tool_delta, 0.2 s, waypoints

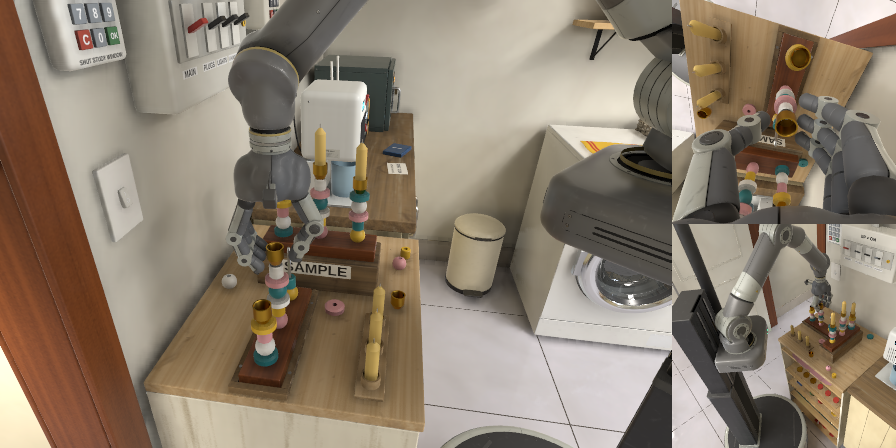R -90 373 582, 0 100 0, -100 0 -4, 36, tips 0 -31 176, 30 28 178, 0 29 178, -30 28 178. Base. Camera 564, 1 48 87, 100 -2 0

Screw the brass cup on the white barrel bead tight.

R499501500500500448501t500500500i500500500m500500500r500500500 B500500500
